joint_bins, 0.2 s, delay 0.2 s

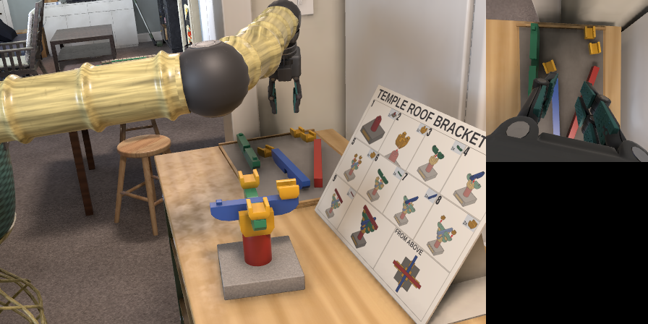R joints 95 20 90 81 98 74 -10, 855 105 172, 10 31 -95, 95 -32 -1, 42. Torso joints 644. Camera 400 -1163 560, 23 90 -38, 96 -28 -7

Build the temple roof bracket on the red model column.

123 104 130 91 133 131 94 97 128
